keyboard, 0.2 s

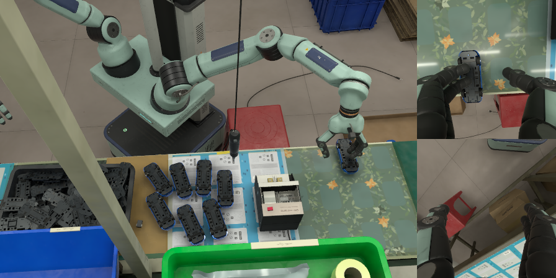R -877 1206 969, 0 100 0, 74 0 -67, 152, tips 0 -92 177, 15 90 178, -15 90 178. L 422 1225 739, 1 96 -28, -100 0 -4, 66, tips 0 45 172, 15 -44 174, -15 -44 173. Camera 1293, -3 83 55, 100 3 0

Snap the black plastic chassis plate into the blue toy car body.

L> f7
